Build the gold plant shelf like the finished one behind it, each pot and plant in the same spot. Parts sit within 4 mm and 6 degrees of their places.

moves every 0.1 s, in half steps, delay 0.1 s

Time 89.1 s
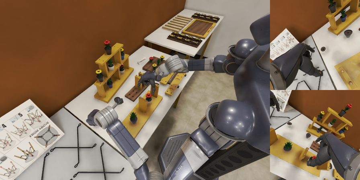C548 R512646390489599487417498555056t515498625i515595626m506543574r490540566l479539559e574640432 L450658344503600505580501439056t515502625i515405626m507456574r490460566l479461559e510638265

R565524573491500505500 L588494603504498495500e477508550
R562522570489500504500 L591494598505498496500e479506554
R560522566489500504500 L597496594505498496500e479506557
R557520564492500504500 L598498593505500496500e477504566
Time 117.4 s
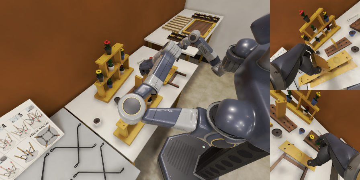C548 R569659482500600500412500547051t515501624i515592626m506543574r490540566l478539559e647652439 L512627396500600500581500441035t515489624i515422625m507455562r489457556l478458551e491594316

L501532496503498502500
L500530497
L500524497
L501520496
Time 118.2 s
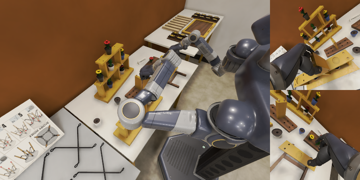C548 R569659481500600500412500547051t515501624i515592626m506543574r490540566l478539559e647653439 L512635396498600504582504443035t517489624i515422625m507455562r489457556l478458551e491598314

hold
L500506497t500480498
L500500497
L500496497
L501492496
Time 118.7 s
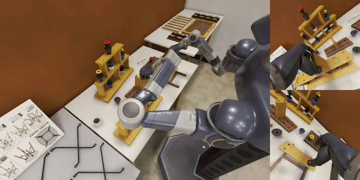C548 R569659482500600500412500547051t515501624i515592626m506543574r490540566l478539559e647653440 L512635396498600503582503443036t516489624i515422625m507455562r489457556l478458551e491598315

L501492496500502500500
L501494496500504500500
L501498496500504500500
hold
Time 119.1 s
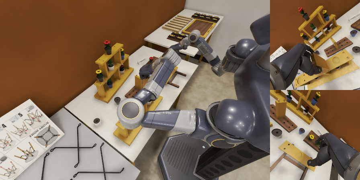C548 R569659482500600500412500547051t515501624i515592626m506543574r490540566l478539559e647652440 L512634396499600503581503442036t516489624i515422625m507455562r489457556l478458551e491597314

hold
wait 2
L501500498
L501502498
L501504498
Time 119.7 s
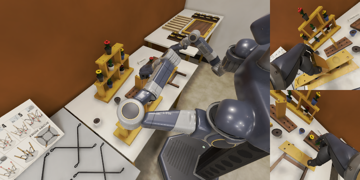C548 R569659482500600500412500547051t515501624i515592626m506543574r490540566l478539559e647652440 L512634396499600503581503441036t516489624i515422625m507455562r489457556l478458551e491597314

L501504498
L501506498
L500508497
L500508497
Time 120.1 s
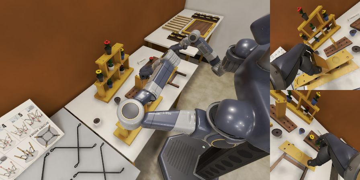C548 R569659482500600500412500547051t515501624i515592626m506543574r490540566l478539559e647652440 L512635396499600503581503441036t516489624i515422625m507455562r489457556l478458551e491598314

L499508494503498500500
L499508494
L500506497
L500502497
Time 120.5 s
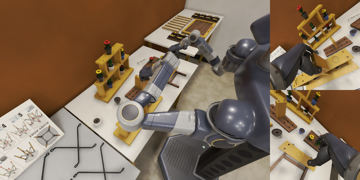C548 R569659482500600500412500547051t515501624i515592626m506543574r490540566l478539559e647652440 L512638396499600504581503442036t516489624i515422625m507455562r489457556l478458551e490600313

L500502497
hold
hold
hold
L500498497
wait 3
R482510497t500502500i500499500 L501502498t500488499i501512498
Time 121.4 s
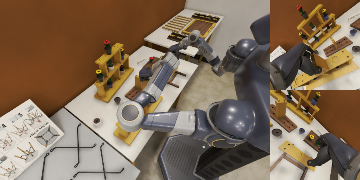C548 R569659482500600500412500547051t515501624i515592626m506543574r490540566l478539559e647652440 L512638396499600504581503442036t516490624i515422625m507455562r489457556l478458551e490600313

R460522497502496501500t500508501i500492501m500500499r500501499l501500499 Lt500498500i500502500
R438536498501492498500t500504500i500497500m500500499r500501500l501500500 Lt500501500i500499500
R427542500501492498500t500499500i500501500m500500501r500500501 L500498497t500502500i500497500
R421546498502492501500m500500501l500500501 L500486497t500503500i500496500
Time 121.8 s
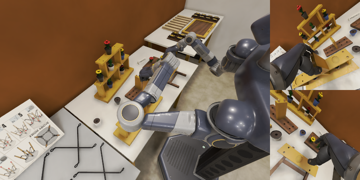C548 R561664482500600500411500545044t515506625i515587626m506544573r490541565l479539559e642653441 L512638396499600504581503442038t516491624i515421625m507455562r489457556l478458551e490600313

R422546496502492501500 L501470496t500505500i500492500m500501502r500501501l500501501
R422546496500492500500e456496514 L502448497t500508500i500489500m500501506r500501502l501502504
R422546496502492501500e455492516 L498434499t500505500i500492500r500502506
R423544499502492501500 L478446503500502500500t499501500m500500506r500501504l501502505
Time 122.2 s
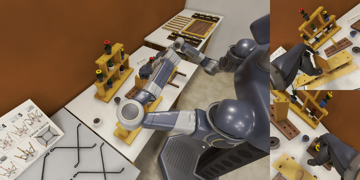C548 R543674481501600500408501539049t515503625i515591626m506543574r490540566l479539560e633653444 L512632396499600504581503442047t516497624i515413626m507456564r490458557l478459552e491597314

R427542500502492501500 L453472509498506499500m500500506r501503504l500500503
R438534498502494501500 L431508515498508499500m500500505r501502504l500500503e494516472
R452526496502494501500 L419538516500510500500m500500504e495526471
R470516497 L417550517500510500500r500500502
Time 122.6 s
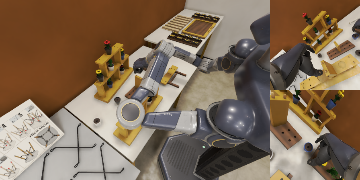C548 R528684481501600500406501534049t515503625i515591626m506543574r490540566l479539560e622651446 L502626398500600503579502439050t515498624i515409626m507456572r490461563l478460557e490596311

R481510498 L417550517500510500500r499499502l501501502
L418550518499510502500
L421550518499510502500e501532496
R501498498 L424550517500510500500e501526498
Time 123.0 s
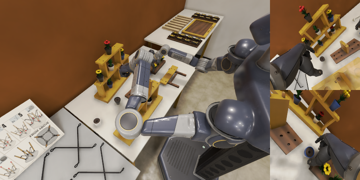C548 R523687481500600500405500532049t515503625i515591626m506543574r490540566l479539560e619651446 L484637402500600501574501433050t515498624i515409626m507456574r490460566l479461559e490603307

L427552517500510500500
L432562516499508502500
L438572515500508503500
L454586510502506501500
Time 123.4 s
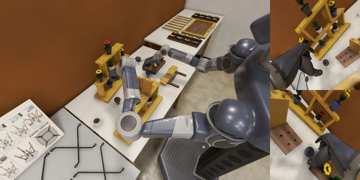C548 R523687481500600501405500532049t515503625i515591626m506543574r490540566l479539560e619651446 L467649406501600500569500428050t515498624i515409626m507456574r490460566l479461560e490610309

L470596507502504501500e508544509
L485600503e510542507
L496598499e511546509
L501586498500500500500
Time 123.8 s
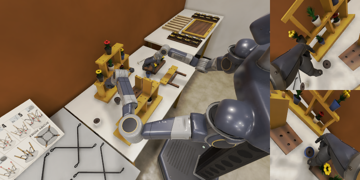C548 R523687481500600500405500532049t515503625i515591626m506543574r490540566l479539560e619651446 L459669408500600500566500425050t515498624i515409626m507456574r490460566l479461560e492619311

L503570500
L503548500
L502530497
L501512496
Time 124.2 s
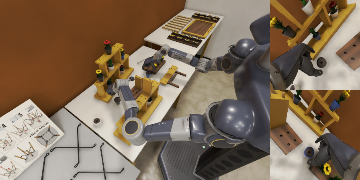C548 R523687481500600500405500532049t515503625i515591626m506543574r490540566l479539560e619651446 L459685409500600500566500425050t515498624i515409626m507456574r490460566l479461560e495627312

hold
L501498498
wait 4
L501496498
hold
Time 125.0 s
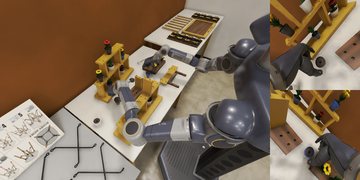C548 R523687481500600500405500532049t515503625i515591626m506543574r490540566l479539560e619651446 L459687408500600500566500425050t515498624i515409626m507456574r490460566l479461560e495628312

hold
hold
R501516498t500503500i500497500
R501534498499498502500 L501500498
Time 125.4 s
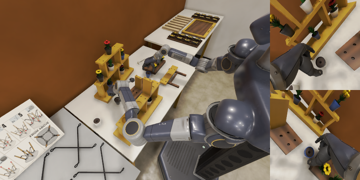C548 R523687481500600501405500532049t515503625i515591626m506543574r490540566l479539560e619651446 L459686408500600500566500425050t515498624i515409626m507456574r490460566l479461560e495628312

R501540498t500503500
R501536498500500500500t500503500i500497500
R501528498t500503500
R501520498t500503500i500497500
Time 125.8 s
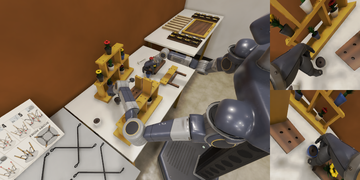C548 R523695481500600500405500531043t515506625i515587626m506543574r490540566l479539560e619654444 L459687409500600500566500425050t515498624i515409626m507456574r490460566l479461560e495628312

Rt500503500i500497500
Rt500503500i500497500
R501498498t500503500i500497500
Ri500496500
Rt500503500i500496500 L501498498
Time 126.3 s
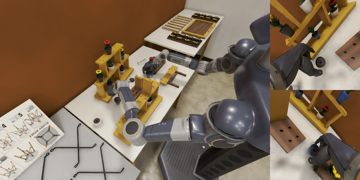C548 R523697482500600500405500531038t515510625i515583626m506543574r490540566l479539560e618654443 L459687408500600500566500425050t515498624i515409626m507456574r490460566l479461560e495628312

Rt500503500i500496500
Rt500503500i500494500
Rt500503500
Rt500504500i500494500
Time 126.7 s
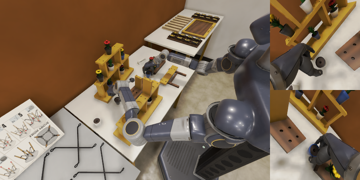C548 R523698482500600500405500531032t515514625i515578626m506543574r490540566l479539560e618654443 L459687409500600500566500425050t515498624i515409626m507456574r490460566l479461560e495628312

Rt500504500i500493500
Rt500504500i500493500
Rt500501499i500497499
Rt501506499i501494498m500500499r500500499l500500499
